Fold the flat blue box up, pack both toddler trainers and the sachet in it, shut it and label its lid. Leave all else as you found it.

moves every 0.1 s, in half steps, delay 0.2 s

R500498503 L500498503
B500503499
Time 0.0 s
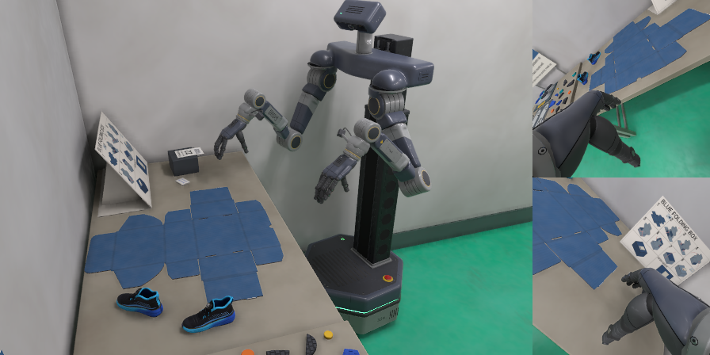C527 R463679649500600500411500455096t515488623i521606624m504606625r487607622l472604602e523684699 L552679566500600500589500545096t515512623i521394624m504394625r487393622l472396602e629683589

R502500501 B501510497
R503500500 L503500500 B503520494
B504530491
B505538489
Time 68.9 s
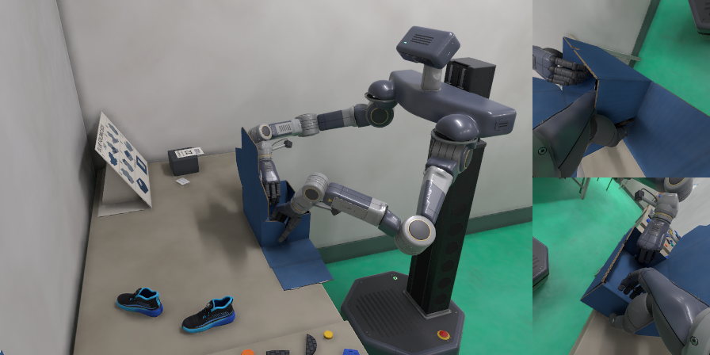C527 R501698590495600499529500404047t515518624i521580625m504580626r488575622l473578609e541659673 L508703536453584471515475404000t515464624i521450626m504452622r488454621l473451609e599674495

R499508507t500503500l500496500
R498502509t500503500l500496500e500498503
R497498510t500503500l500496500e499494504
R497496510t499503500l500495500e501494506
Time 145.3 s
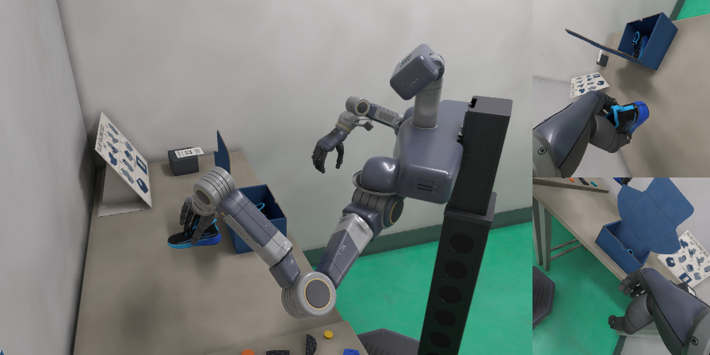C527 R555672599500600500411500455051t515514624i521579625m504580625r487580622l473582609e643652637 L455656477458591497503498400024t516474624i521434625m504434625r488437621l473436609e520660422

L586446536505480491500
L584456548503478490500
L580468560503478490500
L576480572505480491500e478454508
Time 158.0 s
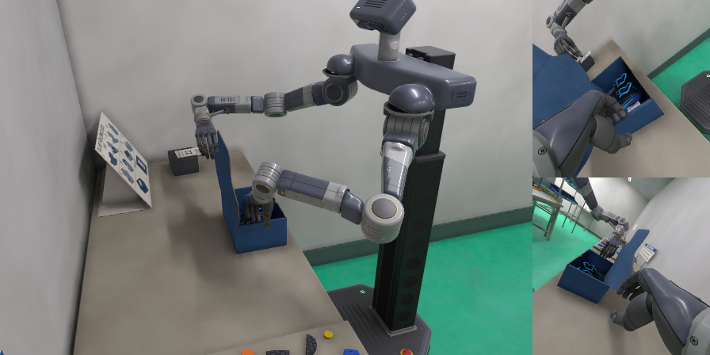C527 R448665614517589458518455412031t515524624i521570625m504570625r487570622l473572609e508635668 L495681526500600501526501404030t515476624i521431625m504431625r488429622l473427609e566639463

R500502434 L505524491m500498501
R503500470500500500500
R502498494 Li499498502m500498502
Lm500498502
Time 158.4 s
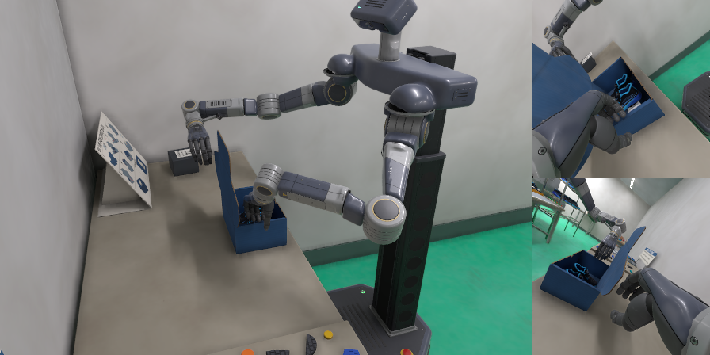C527 R445665602518588457521453414032t515524624i521570625m504570625r487570622l473572609e501633657 L495681526499600503527503404030t515476624i521431624m504431624r488429622l473427609e567641463

hold
Li500497502m500497502
hold
R498500496
Li500497501
hold
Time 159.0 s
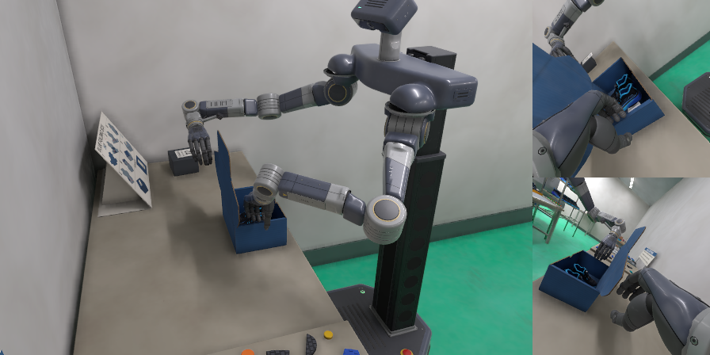C527 R445665602518588456520453414032t515524624i521570625m504570625r487570622l473572609e501633657 L496681526499600503527503404030t515476624i521431625m504431625r488429622l473427609e567641463

R500498497 Li500496501m500497501
hold
R506500499e504496511
R534500506500500503500
R560498511499500507500
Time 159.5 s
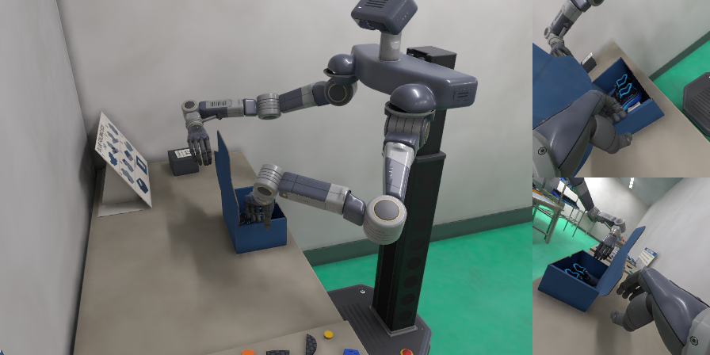C527 R445665602518588456520453414032t515524624i521570625m504570625r487570622l473572609e501633656 L496681526499600503527503404031t515476624i521431625m504430625r488429622l473427609e567641463

R569496508494500518500
R569496496491498528500
R568492482491498531500
R568492474490500533500e571548530
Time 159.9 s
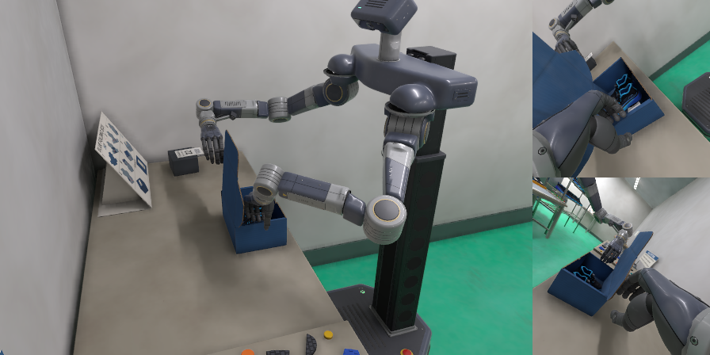C527 R457665603509588454525453415031t515524624i520569625m504570625r487570622l473572609e511640668 L496681526499600503527503404031t515476624i521431625m504430625r488429622l473427609e567641463

R566496468490500533500i501502501 Li500495501
R563498461490498533500
R558506451491498531500i501503501
R549516444491498531500i500501500e552548482 Lm500497502
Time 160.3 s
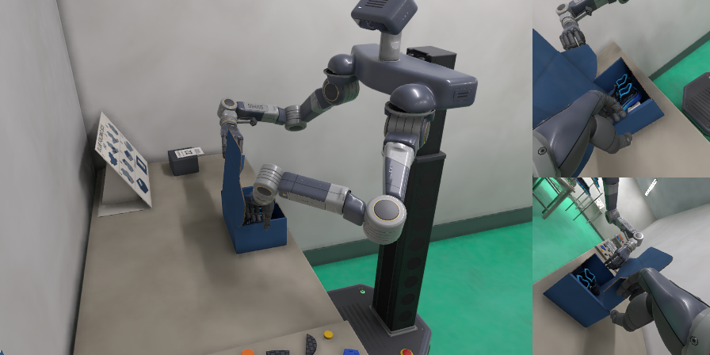C527 R470664598487584448536455418031t515524624i521569625m504570625r487570622l473572609e528652675 L496681526499600503527503404031t515476624i521430625m504430625r488429622l473427609e567641463

R533520437492498529500e538542477
R519520434492500529500e526538470
R504522432492500529500e517534465
R488520435491500531500r500502500e507526465
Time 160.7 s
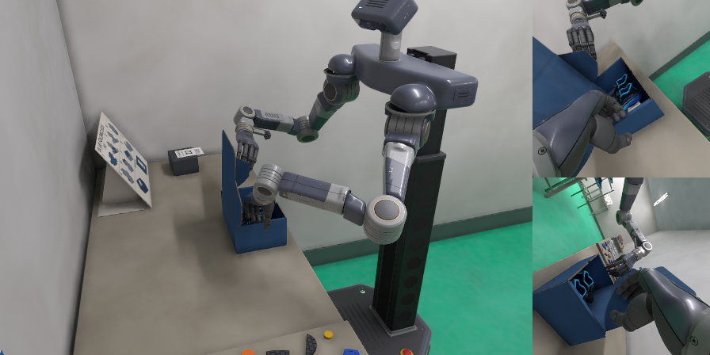C527 R478666587470577443546459421031t515524624i521570626m504569625r487569621l473572609e539663671 L496681526499600503527503404031t515476624i521430625m504430625r488429622l473427609e567641463

R471514439491498531500
R456506448492500529500r500502500
R444502459494500521500r500503501
R442500470497500510500
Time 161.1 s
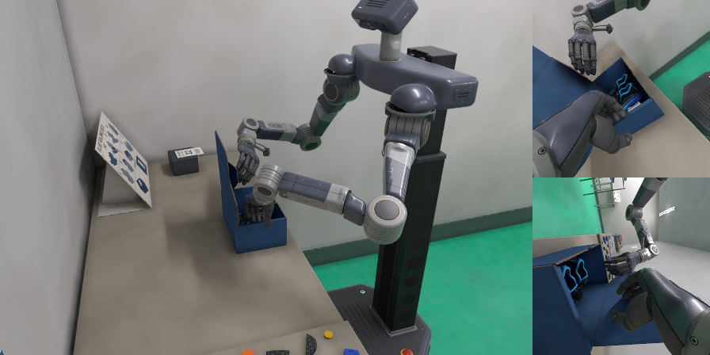C527 R474670571452562438556467424032t515524624i521570626m504570625r487569621l473572609e540669664 L496681526499600503526503404031t515476624i521430625m504430625r488429622l473427609e567641463

R464498485
hold
R498500499r500499500
Rt498500501 Li500496502
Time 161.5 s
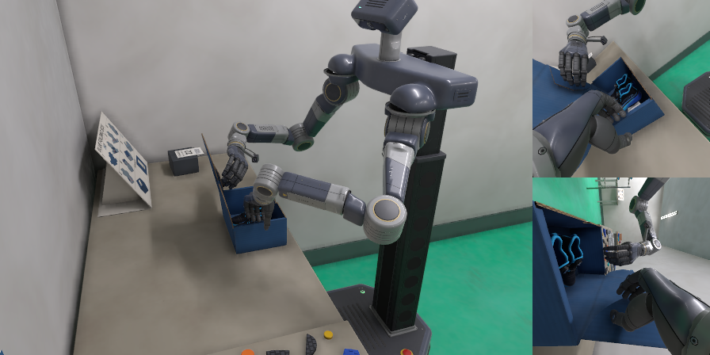C527 R464669566448557437558470425031t517524624i521570626m504570625r487572622l473572609e532667660 L496681526499600503526503404031t515476624i521430625m504430625r488429622l473427609e567641463

hold
Rt497499501
hold
Li500495501m500498502
Rt496499500
hold
R504502501
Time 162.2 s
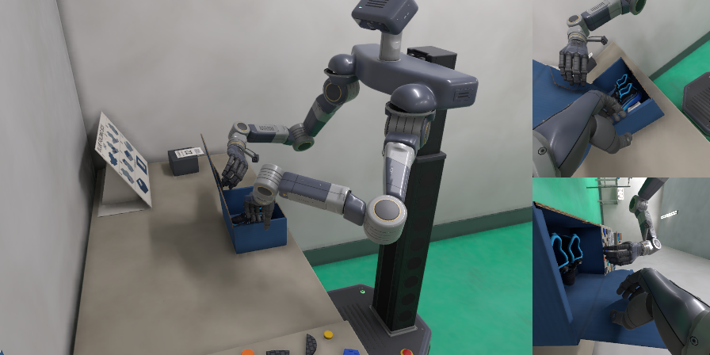C527 R465669566448557437558470424031t516524625i521570626m504570625r488571622l473572609e533667660 L496681526499600503527503404031t515476624i521430626m504430626r488429622l473427609e567641463

R529502512501500498500e524506511 Li500500499
R551500522502500494500t498497500e542512518 Li500503499
R555498533505500484500t500499500e541508519 Li500504499m499496504
R547498544508498473500t502500500e526496522 Lm499494505
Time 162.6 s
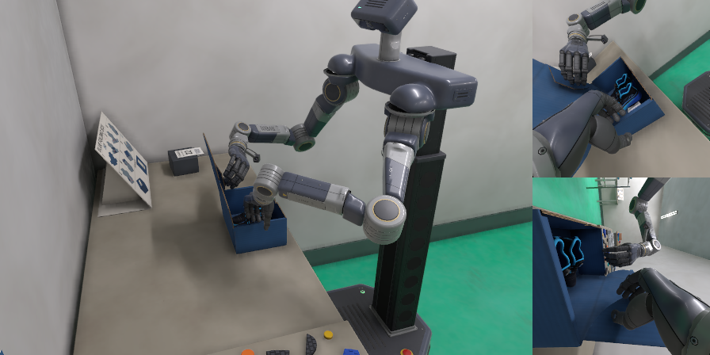C527 R467670567448557437558470424031t513524625i521570626m504570625r488571622l473572609e535668661 L495681526498600503526503404033t515476624i521426627m504431623r488429622l473427609e567641463

R532492553510498467500e509484530
R520484559509500466500r500500499e496476535 L502518494m499492506
R505480562509500469500 L504506495m499490506
R493482558511500470500 L502494497m499489506
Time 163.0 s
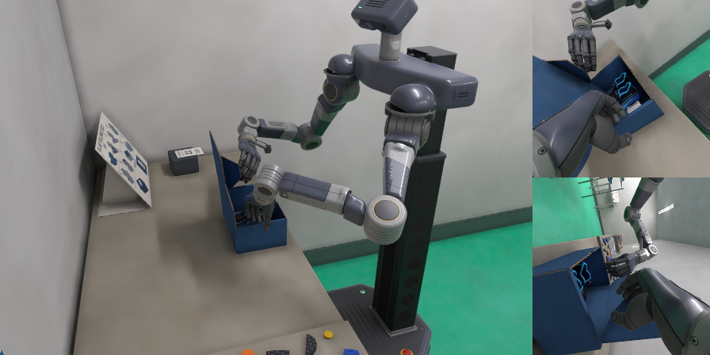C527 R477669577459568440552464423032t514523625i521570626m504570625r488571622l473572609e541668666 L496681526498600502526503404030t515476624i521429626m504434623r488429622l473427609e567641463

R488492541512500471500 L502488497m500491504
R490504523515502471500r500500501 L503480490501498498500
R495512509518502474500 L505470458512498501500m500500499e524496488
R499516504518502474500 L508464425523500503500m500505497e543504488
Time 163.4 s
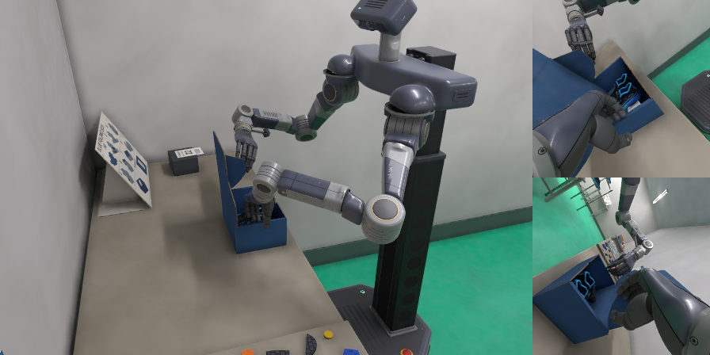C527 R477666589476580446543459420032t515523625i521570626m504570625r488571621l473572609e537661672 L496680525500600501526501404034t515476624i521430626m503425628r488429622l473427609e566640463

R502518501519502472500 L509462411530500503500m500506497e543510490
R500518500521502473500 L506466411532498505500e531512496
R497520500520502475500 L495468412530498503500m500502499e511504499
R498524503517504475500 L481470420530498503500e486494502
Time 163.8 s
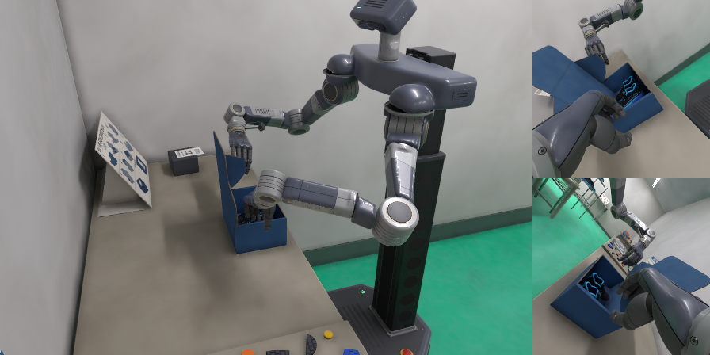C527 R477670591494590458533462414032t515523625i521570626m504570625r488571622l473572609e530655674 L496672512498599516527516405033t515476624i521430626m504428626r488429622l473427609e574641461

R500542503509502485500 L458478434526500502500e457484507
R502558501 L437486451520500503500e428476515
R499556504 L422492473516500502500e412470525
R499542507 L420498499510500500500e407468534
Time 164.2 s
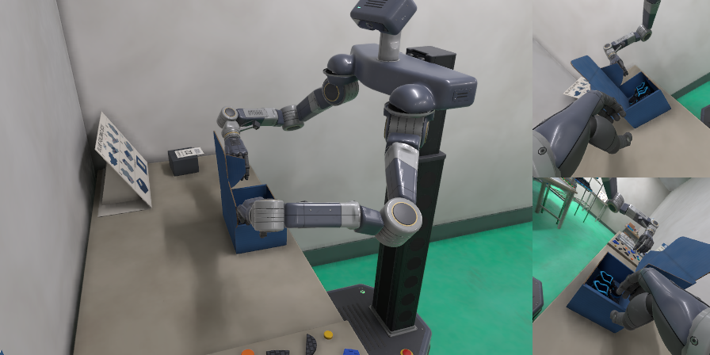C527 R477677592509595469525467409032t515523625i521570626m504570625r488571622l473572609e524651672 L491666495495592538527538412032t515476624i521430626m504430625r488429622l473427609e572640461

R502526507 L438502538504500501500e437486532
Ri500499500 L462502562502498501500e470506519
Ri500498499m500497502 L481502544
Ri500497499
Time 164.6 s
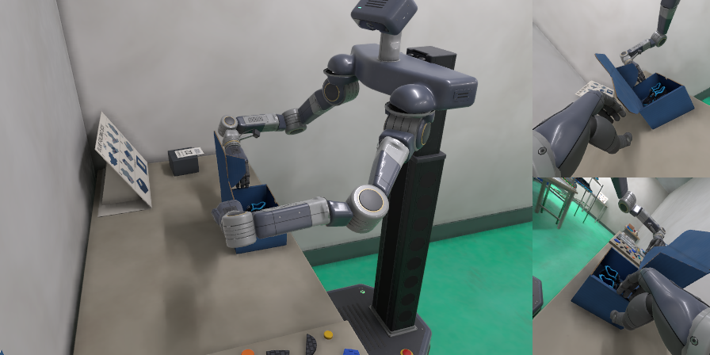C527 R477683592509594466525465410034t515523625i521572626m504572624r488571622l473572609e527654671 L475665495494588547526547416032t515476624i521430626m504430625r488429622l473427609e555635467

Ri500496499m500495502
Rm500495503
Ri500495499m500495503
hold
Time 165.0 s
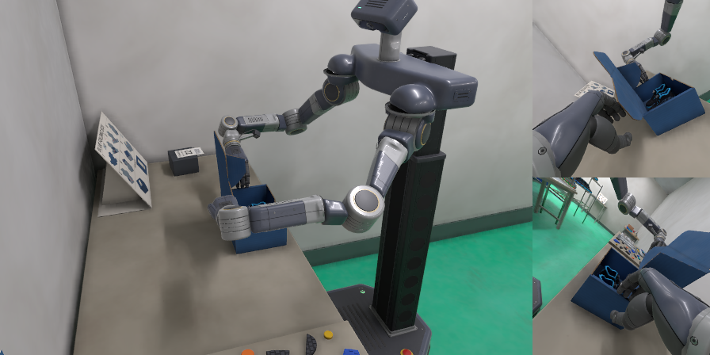C527 R477683592509594466525465410034t515523625i521572625m504573624r488571622l473572609e527655671 L473665500493588547527547416032t515476624i521430626m504430625r488429622l473427609e554636468

Rm500495503 L499498504
hold
Ri500495500m500495503 L498500503
R500524503
Rm501494502
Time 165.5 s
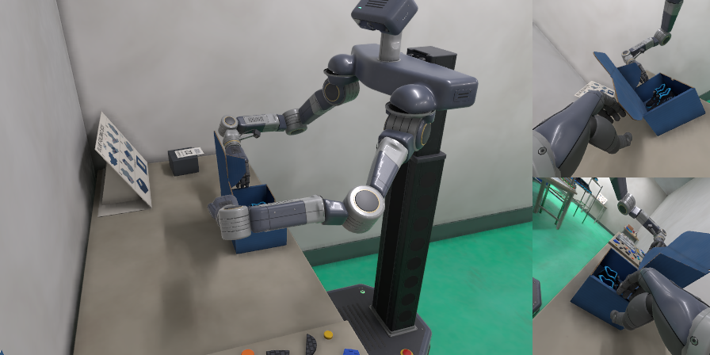C527 R477683592508593465525464410032t515523625i521570625m504571625r488571622l473572609e527655671 L473665501493588547527547416032t515476624i521430626m504430625r488429622l473427609e554636468

hold
L519500505499502502500
Ri500498499 L549500512499502504500
Ri499499500m500494501 L561498522496502512500
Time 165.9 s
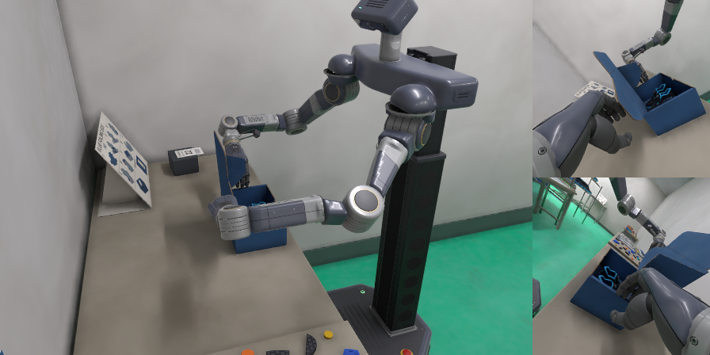C527 R477683592509593465525464410032t515523625i521568626m504571626r488571622l473572609e527655671 L473665501493588547527547416032t515476624i521430626m504430625r488429622l473427609e554636468

L559496535492502524500e578542485
Rm500493501 L551494545491500531500e579542493
Ri500501500 L547494554493500532500e573546504
Rm500493500 L542494560491502534500e563548513
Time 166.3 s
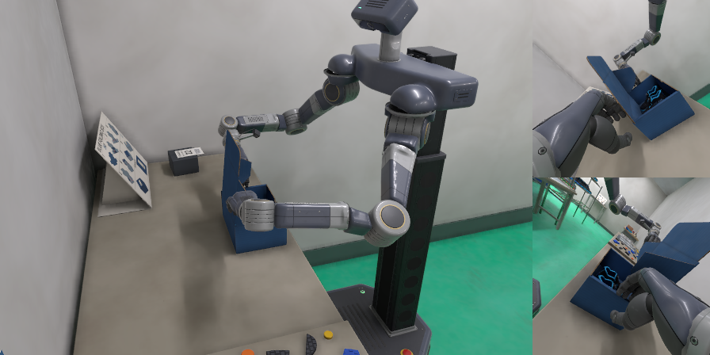C527 R477682592509593465525464410031t515523625i521568625m504571626r488571622l473572609e527655671 L485665506482588543520546413031t515476624i521432625m504430625r488429622l473427609e568644465

L537496564491502534500e554546522
Ri500501500 L528504568493502532500e545544527
Ri500501500 L519514570492502529500i501497500
L505518572492502529500i500499500
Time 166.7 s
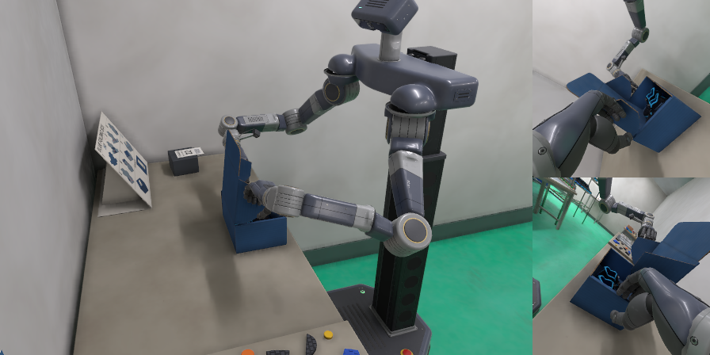C527 R477683592509593465525464410031t515523625i521569625m504570625r488571622l473572609e527654671 L493664519459583537508544411031t515476624i521431625m504431625r488429622l473427609e583654467

L490518571492500529500m501498500
L474520563492500529500i500501500e498528532
Rm500495501 L461522553491500531500i500501500e486522527
L448518541491500531500e478518526
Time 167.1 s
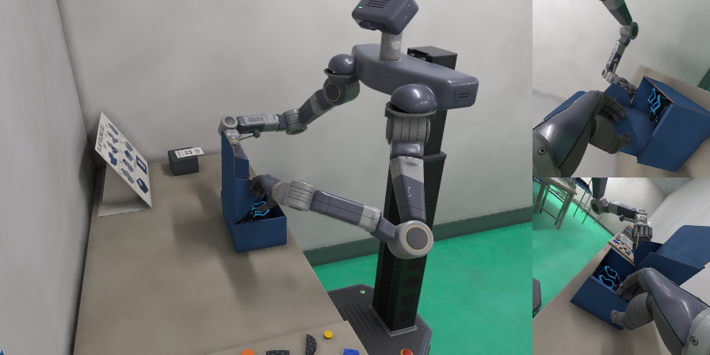C527 R477683592508593465525464410031t515523625i521570625m504570625r488571622l473572609e527654671 L492667534441574533498540408032t515476624i521429625m504430625r488431621l473427609e588664475

L441510530491500531500e468510518
L435504515493500525500
L430500499496500515500r499498500
L446498494497500508500
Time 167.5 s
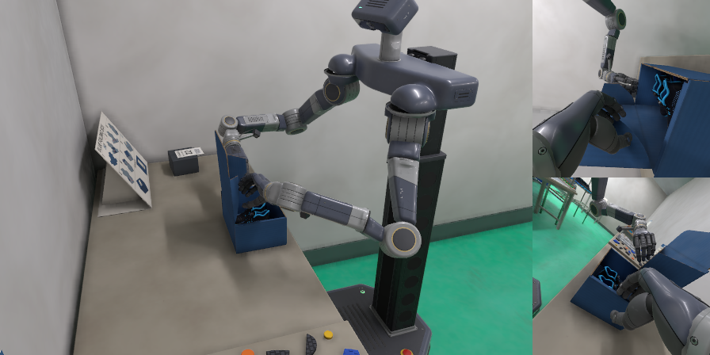C527 R477683592509593465526464410032t515523625i521570625m504571625r488571622l473572609e527654671 L480670542425560529490532406031t515476624i521430625m504430625r488431621l473427609e584667480

L477498497
L496500499t498500500
Lr501501500
hold
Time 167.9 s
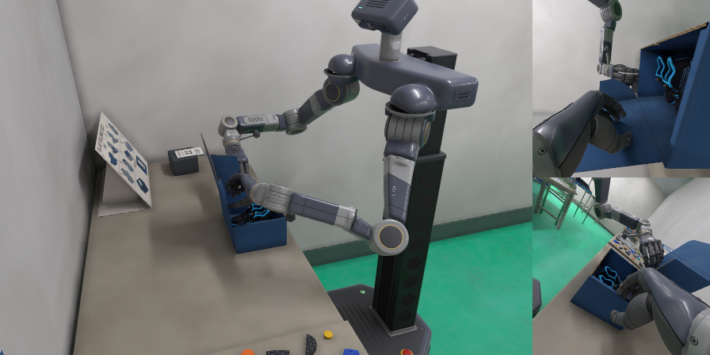C527 R477683592509593465526464410032t515523625i521570625m504571625r488571622l473572609e526655671 L471669541423557528488530405031t517476624i521430625m504429625r487429621l473427609e576665480

Ri501500500m501493501 Lt497501500
Lt496501501
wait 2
Ri499500500m500492500 Lt496501500
hold
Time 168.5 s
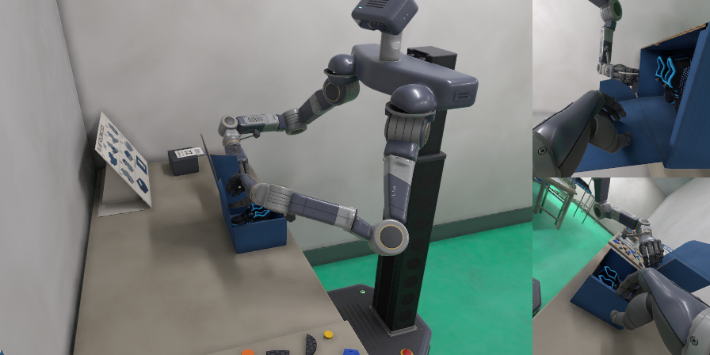C527 R477683592508593465525464410032t515523625i522570625m504571625r488570622l473572609e526655671 L472669541423557528488530405031t516476625i521430625m504429625r488430621l473427609e576666481

L524500501502500494500
L567500502504500485500t496502500e551510496
Rm500491500 L585496492507500475500t499502500e559504490
L574490476509500469500t502500500e542494482
L556484457510500465500e525480471
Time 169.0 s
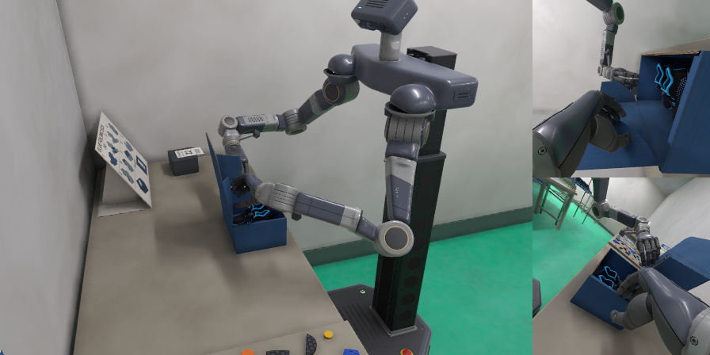C527 R477683592509593465525464410032t515523625i521570625m504571625r488570622l473572609e527654671 L478670541425560528490532406031t513476625i521430625m504429625r488430621l473427609e581667480

L541478441509500462500r499499501e513470464
L530464442512492469500e513472467
L522446456514478478500e523480477
R500516503 L517436475513470487500
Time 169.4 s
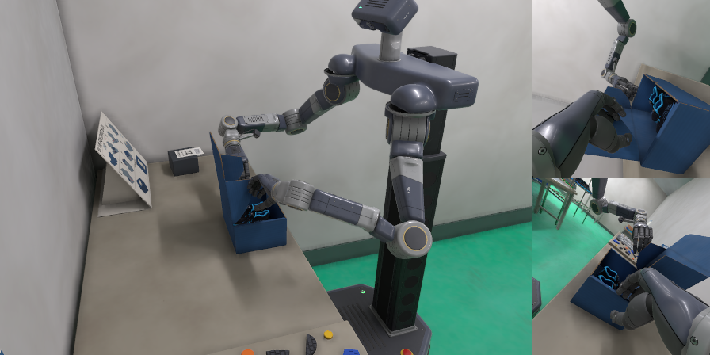C527 R477683592509593465526464410032t515523625i521570625m504571625r488570622l473572609e527654671 L492667532442575533499540408032t514477625i521430625m504429625r488430621l473427609e588663475

R502504501 L513434487511466493500r500501499
R502494501m500491500 L509436495509466495500
R502486501e491484508 L507438498511466496500
R487484520508500499500 L502440504511464496500
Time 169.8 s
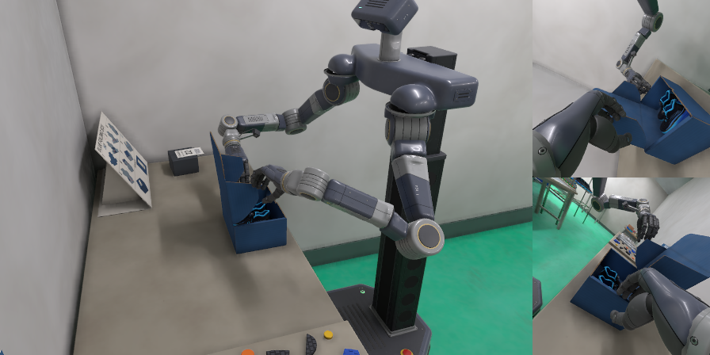C527 R477682592509594466526465410032t515523625i521570625m504569626r488570622l473572609e526654671 L496654525445578529523547415032t514477625i521430625m504429625r487429622l473427609e594661472

R464488550515500494500m500505500 L496442512511464496500
R442500551519500492500m500508500 L484448523511464496500
R425510531520500490500 L474452530512464494500
R415516505520500490500e418444446 L470454535514464495500
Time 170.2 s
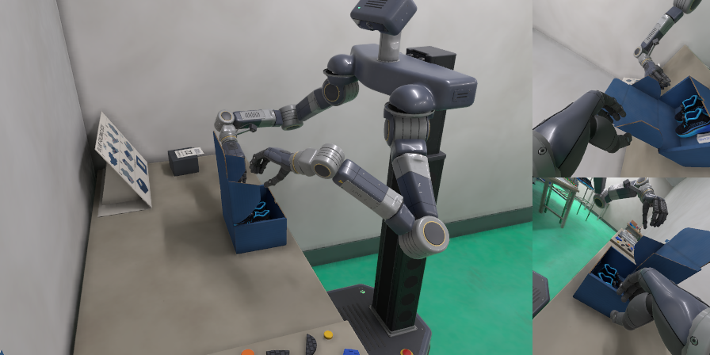C527 R473680598511596473525471407028t515523625i521570625m504563625r488570622l473572609e522649673 L496640525441578519546552428032t514477625i521430625m504429625r487430621l473427609e594657468

R414522484522500492500e413442422 L469454534512464497500
R427520464521500493500 L470454535511464496500
R446516443515500494500 L470454535511464496500
R475510428510500497500 L468460538511464499500
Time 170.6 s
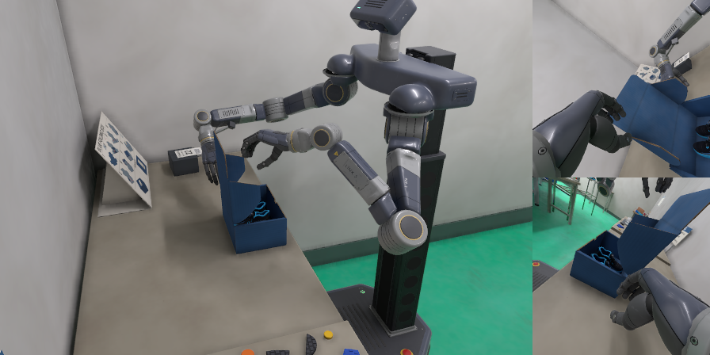C527 R455684601519597488523484404032t515523625i521570625m504570625r488570622l473572609e505637661 L489630532440580510565555448032t514477625i521430625m504429625r487430621l473427609e577651466

R507504417 L465468541511464499500e391454542
R525502413 L463478545511464496500
R530500412e495508468 L460488548511464496500
R535500413e495504471 L458496551510464497500
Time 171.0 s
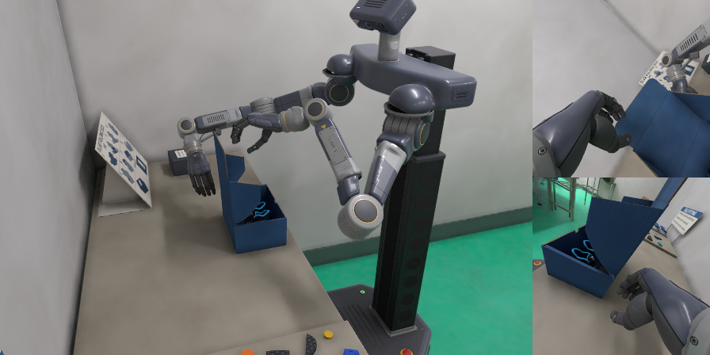C527 R448686586523597496523491403032t515523625i521570625m504570625r488570622l473572609e496633644 L481622540441581500578557473032t514477625i521430625m504429625r487430621l473427609e552641472

R544500418e499508479 L458502551510464497500
R537500443 L458504551511464496500
R518498476 L458504551511466496500
L469502539507474498500
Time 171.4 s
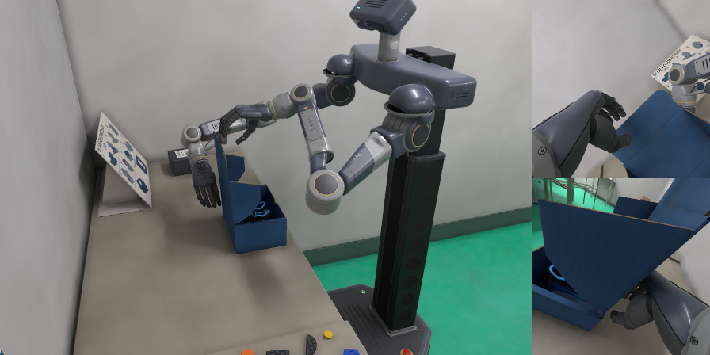C527 R456686567522597496523491403032t515523625i521570625m504570625r488570622l473572609e496635639 L472620550445583491583555500032t514477625i521430625m504429625r487430621l473427609e534633489

hold
L502498501
hold
hold
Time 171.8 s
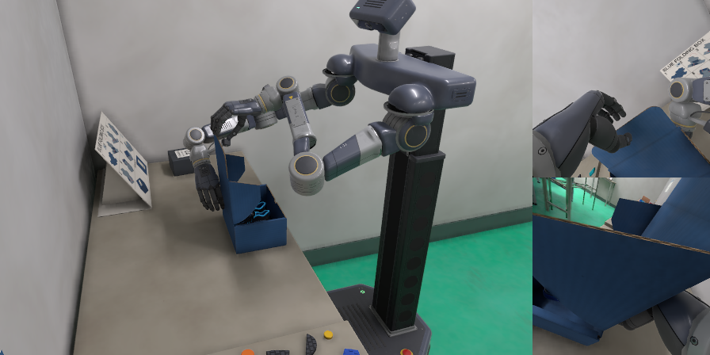C527 R457686564522597496523490403032t515523625i521570625m504570625r488570622l473572609e496636639 L465621559449585486583553519032t514477625i521430625m504429625r487430621l473427609e526629503

L503500500
hold
R503498502 L506500499
hold
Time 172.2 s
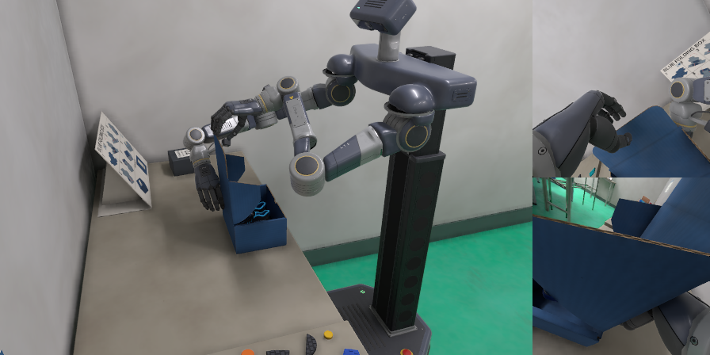C527 R458686563522597496523490403032t515523625i521570625m504570625r488570622l473572609e496636639 L465621558449585486583553518032t514477625i521430625m504429625r487430621l473427609e526630503

R504500501
hold
hold
R504498498500498500500t500496500i500504500m500504500r500504500l500504500 L492518497502498501500t501494500i500505500m500504500r500504500l500505500
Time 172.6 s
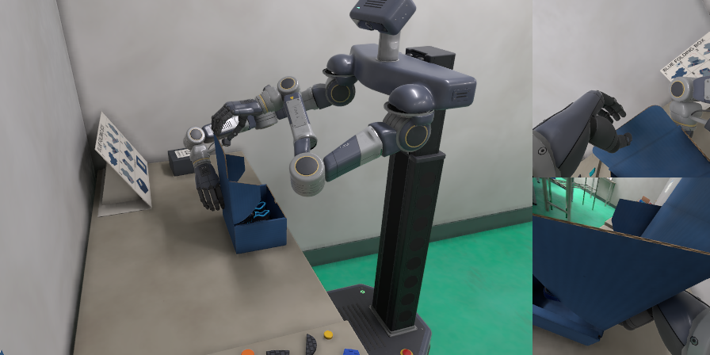C527 R458686564522597495523490403032t515523625i521570625m504570625r488570622l473572609e496636639 L466621558449585486583553518032t514477625i521430625m504429625r487430621l473427609e526630503

R507496498500496500500t500488500i500512500m500513500r500512500l500513500 L483536492
R505496496t500480500i500520500m500520500r500520500l500517500 L488536493t500494500i500505500m500504500r500504500l500505500e510516487
R504498498t500478500i500522500m500522500r500518500l500518498 L498524496t500495500i500505500m499504500r500504500l500505500
Rr500515499 L508512499499498504500t500495500i500505500m499504500r500504500l500505500
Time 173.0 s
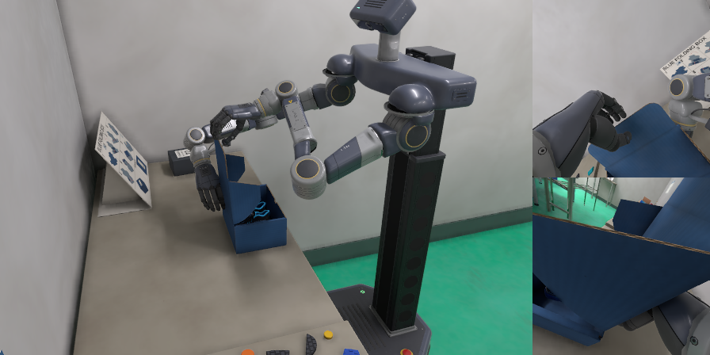C527 R458686564522597496524490403039t515520625i521574626m504574626r488575622l473577609e496636639 L464625557449585486583553519025t515473625i521434626m505432625r487433621l473431609e527632502

Rl500507497 L515504504498500509500t500495500i500505500m500504500r500504500l500505500
L521500506496500512500t500495500i500506500m500505500r500504500l500499500
L531500506495500516500t500495500i500506500m500505500r500504500
L543504510496500518500t500495500i500506500m500505500r500504500
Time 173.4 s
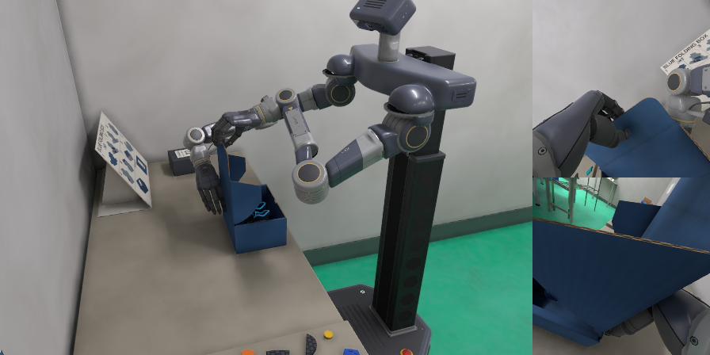C527 R458686564522597496524490403082t515498625i521595626m504596626r487595622l473594608e496636639 L464629557446583485581556519014t515467625i521439626m504437625r487437621l473436609e528634500

L553506513496500518500t500499499i500501499m500505500r500505500
L555510515494500518500m500505500r500505500e504510501
L549512512494500518500t500500499m500505500r500505500e504508501
L529506508496500512500m500505500r501500500
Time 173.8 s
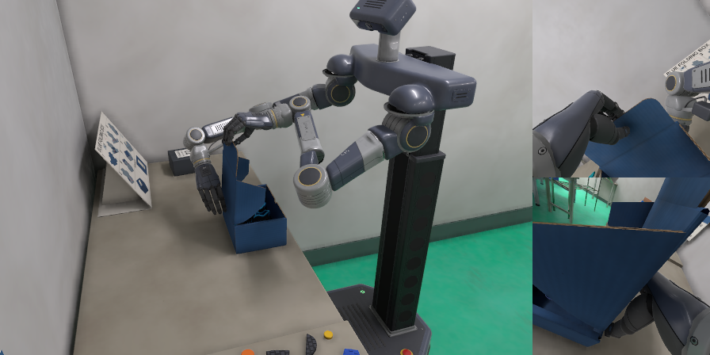C527 R458686564522597496524490403083t514498625i521596626m504596626r487596621l473594607e496636639 L472629559436575483573566517006t515464625i521443626m504443625r487442621l473434609e530637500

L510502503499500504500t500495498i500502499m500501499r501501500
Lt501485495i499507498m500502498r501503499
Lt502477491i499511496m501505497l500501500
L506500499499500502500t503477491i499511496m501507497r500504498
